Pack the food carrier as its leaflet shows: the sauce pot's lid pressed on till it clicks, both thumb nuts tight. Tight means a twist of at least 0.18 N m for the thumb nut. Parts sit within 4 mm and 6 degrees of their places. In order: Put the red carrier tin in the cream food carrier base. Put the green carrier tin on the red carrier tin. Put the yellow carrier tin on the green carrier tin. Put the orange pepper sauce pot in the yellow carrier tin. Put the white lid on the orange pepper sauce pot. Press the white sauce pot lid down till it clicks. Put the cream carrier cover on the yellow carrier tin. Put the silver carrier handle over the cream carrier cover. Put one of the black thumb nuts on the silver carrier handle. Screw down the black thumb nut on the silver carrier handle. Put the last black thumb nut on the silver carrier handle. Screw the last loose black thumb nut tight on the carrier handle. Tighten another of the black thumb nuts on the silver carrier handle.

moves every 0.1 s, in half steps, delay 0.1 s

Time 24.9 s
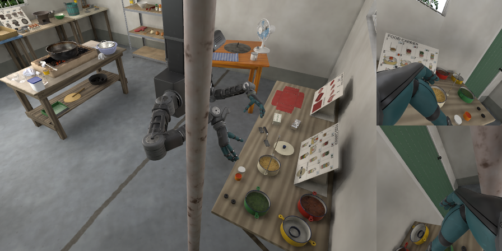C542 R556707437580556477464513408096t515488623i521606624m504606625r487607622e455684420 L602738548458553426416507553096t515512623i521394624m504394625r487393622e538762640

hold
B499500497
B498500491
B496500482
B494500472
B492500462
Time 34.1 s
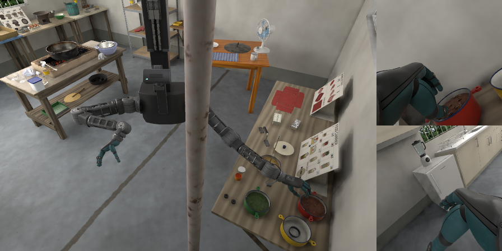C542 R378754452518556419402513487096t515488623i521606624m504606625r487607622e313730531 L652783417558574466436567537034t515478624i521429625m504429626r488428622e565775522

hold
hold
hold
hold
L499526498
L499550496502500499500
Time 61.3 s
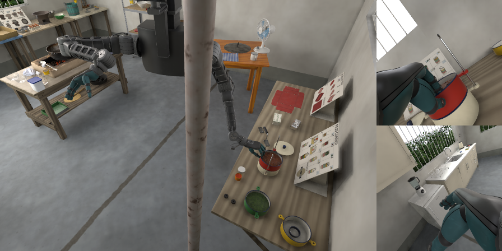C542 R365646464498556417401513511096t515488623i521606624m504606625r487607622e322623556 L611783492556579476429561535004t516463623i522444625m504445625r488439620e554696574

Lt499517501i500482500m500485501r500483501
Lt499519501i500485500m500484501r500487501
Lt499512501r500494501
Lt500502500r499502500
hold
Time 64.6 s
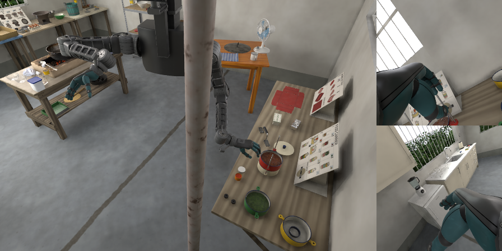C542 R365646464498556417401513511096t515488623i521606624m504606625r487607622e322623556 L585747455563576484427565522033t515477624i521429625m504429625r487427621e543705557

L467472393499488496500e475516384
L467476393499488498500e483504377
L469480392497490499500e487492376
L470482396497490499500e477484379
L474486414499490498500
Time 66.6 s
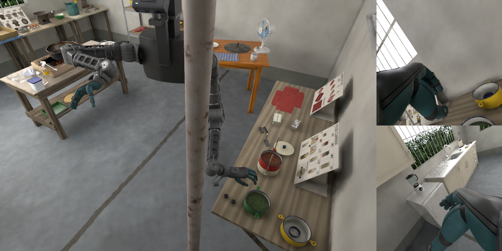C542 R365663464498556417401513511096t515488623i521606624m504606625r487607622e322638556 L573756418567574491427567511033t515477624i521429625m504429625r487427621e533717514

R500538500e500540500 L500538500e500540500
R500540500e500540500 L500540500e500540500
R500538500e500540500 L500538500e500540500
R500536500e500538500 L500536500e500540500
R500538500e500538500 L500538500e500540500
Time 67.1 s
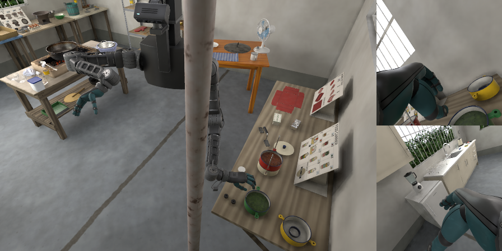C542 R365673464498556417401513511096t515488623i521606624m504606625r487607622e322648556 L574766418567574491427567511033t515477624i521429625m504429625r487427621e533727514

R500540500e500540500 L500542500e500540500
R500540500e500540500 L500540500e500540500
R500540500e500540500 L500540500e500540500
R500540500e500540500 L500540500e500540500
R500540500e500540500 L500540500e500540500
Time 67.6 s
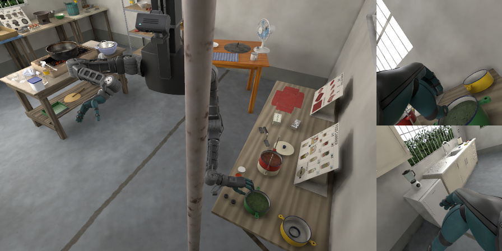C542 R365684464498556417401513511096t515488623i521606624m504606625r487607622e322659556 L574777418567574491427567511033t515477624i521429625m504429625r487427621e533738514

R500540500e500540500 L500538500e502540499
R500534500e500538500 L500534500e503542501
R500524500e500534500 L500524500e503540501
R500512500 L500512500e501524502
hold
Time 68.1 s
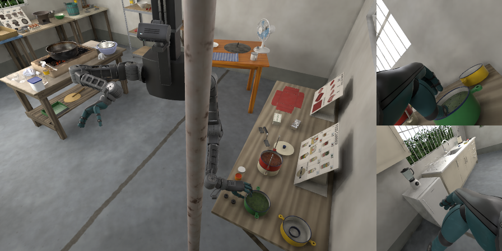C542 R365691464498556417401513511096t515488623i521606624m504606625r487607622e322668556 L574784418567574491427567511033t515477624i521429625m504429625r487427621e534748515

hold
hold
hold
L500522500
L499544498
L497554499
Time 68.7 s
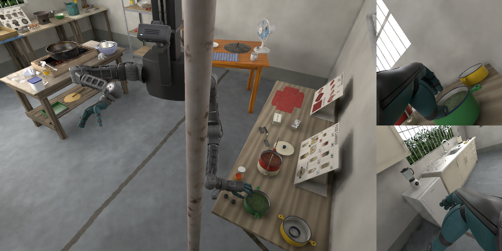C542 R365691464498556417401513511096t515488623i521606624m504606625r487607622e322668556 L574787418567574491427567511033t515477624i521429625m504429625r487427621e533747513

L498550501
L500540500
L500528500
R500500500 L500516500
hold
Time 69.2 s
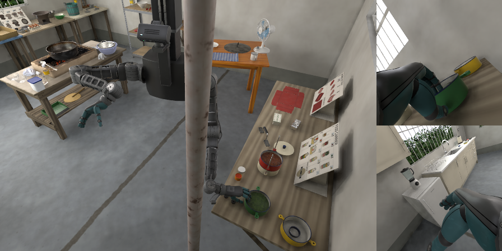C542 R365691464498556417401513511096t515488623i521606624m504606625r487607622e322668556 L573797418567574491427568511033t515477624i521429625m504429625r487427621e531746510

hold
hold
Lt500496500i500504500m500505500r500504500
hold
Li500504500m500505500r500504500
Lt500497500i500504500m500505500r500504500
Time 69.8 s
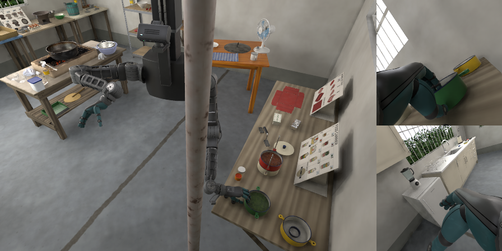C542 R365691464498556417401513511096t515488623i521606624m504606625r487607622e322668556 L573798418567574491427567511026t515474624i521433625m504434625r487431621e531746510

Li500504500m500505500r500504500
Lt500497500i500504500m500505500r500504500
Li500504500m500505500r500504500
Lt500497500i500504500m499500500r500501500
Lt500497500i500504500r500499500
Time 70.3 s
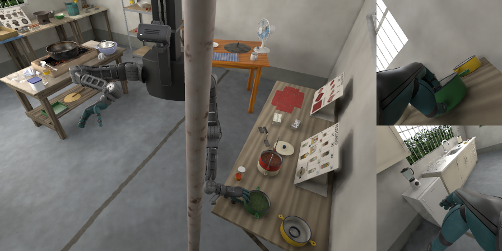C542 R365691464498556417401513511096t515488623i521606624m504606625r487607622e322668556 L573797418567574491427567511016t515470624i521439625m504440626r487436621e531746510

Lt500497500i500504500
Lt500497501i500499500
Lt500497501
Lt500494498i499506498m501503499r500501500
Lt502482493i499513496m501507498r501502499
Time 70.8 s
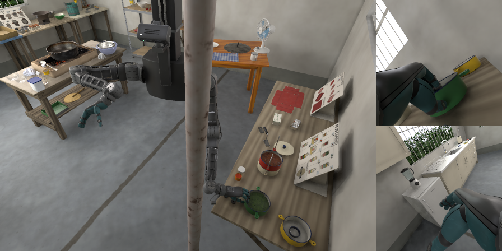C542 R365691464498556417401513511096t515488623i521606624m504606625r487607622e322668556 L573798418567574491427567511012t516466625i521440625m503439625r487435621e531746510

Lt503472486i499520493m501510496r501504499
Lt503472485i499519491m500510495r501504499
Lt503473486i499520491m500511495r500504499
Lr500505499
Lm501509497
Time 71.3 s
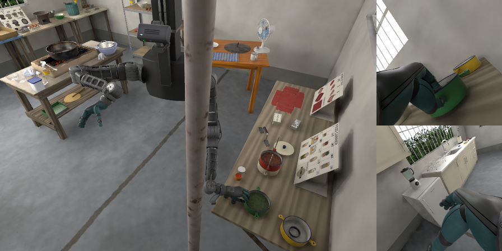C542 R365691464498556417401513511096t515488623i521606624m504606625r487607622e322668556 L573797417566574491427567511000t514459622i517445624m504443624r488437621e531746510

hold
hold
L501482504i503520491r500505498
L501460504
L502444499497500499500
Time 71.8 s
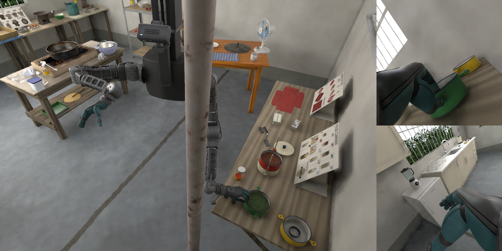C542 R365691464498556417401513511096t515488623i521606624m504606625r487607622e322668556 L573795418566575491426566512000t515460622i520445624m504445624r488438621e532747512

L501444496i499518492m500506498
L499462496
hold
L500494500
Li502520491m500504498
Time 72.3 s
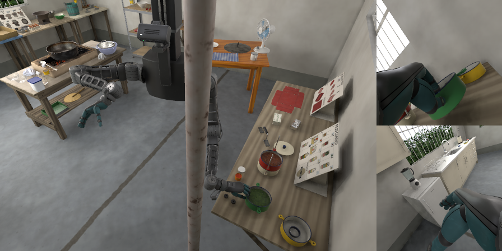C542 R365691464498556417401513511096t515488623i521606624m504606625r487607622e322668556 L573787418565575491426566511000t517460622i517445624m504446624r487440620e533748514

hold
R500496500 L500492500
R500488500e500486500 L500486500501500496500e502486499
R500478500e500476500 L499476498t501473486i499518491e501474497
R501468497e500466500 L501466497e499464498
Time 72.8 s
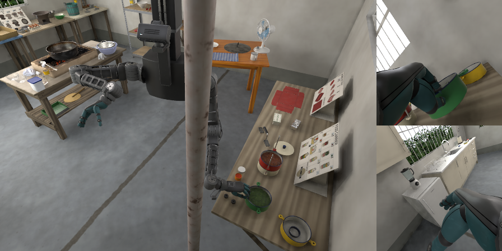C542 R365689464498556417401513511096t515488623i521606624m504606625r487607622e322665556 L573785418566574491426567512000t517460622i521446624m504446624r488439621e533745514

R501462497e500462500 L499458498e500462500
R500454500e500458500 L500452500e501460502
R500450500e500458500 L500448500e501460502
R500452500e500458500 L500448500e501458502
R502454499e500456500 L499450498e501458502
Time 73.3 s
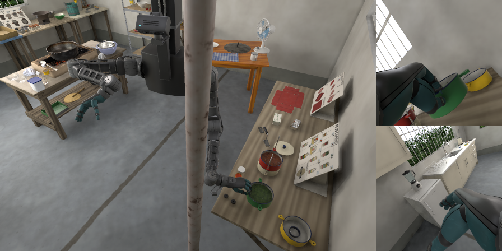C542 R365677464498556417401513511096t515488623i521606624m504606625r487607622e322654556 L573773418566574491426567512000t517460622i521446624m504446624r487439621e533734514

R500460500e500458500 L499458498e500458500
R499462498e500460500 L501458497e500458500
R499460498e500460500 L502456499e500458500
R502460499e500458500 L500456500e500458500
R502458499e500458500 L500456500e501458502
